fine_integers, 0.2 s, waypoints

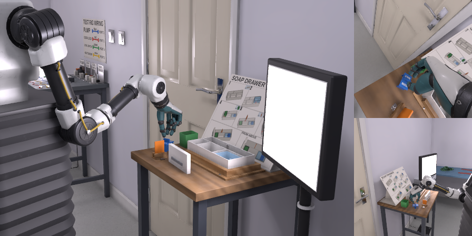R 503 -221 70, 0 0 -100, 99 12 0, 18, tips 15 30 124, 23 63 126, 6 64 125, -10 40 66, -21 39 60. Base. Camera -758 -1321 543, 75 62 -24, 64 -77 0
50289,-22108,7049,20805,23512,-2,1826,1507,3005,12426,2331,6295,12575,600,6367,12534,-991,3992,6645,-2085,3910,5968,0,0,0

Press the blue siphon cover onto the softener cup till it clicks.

50296,-22183,5380,20720,23599,-68,1615,1510,3255,12428,2331,6004,12578,599,6115,12535,-998,3999,6680,-2112,3925,5887,0,2,1
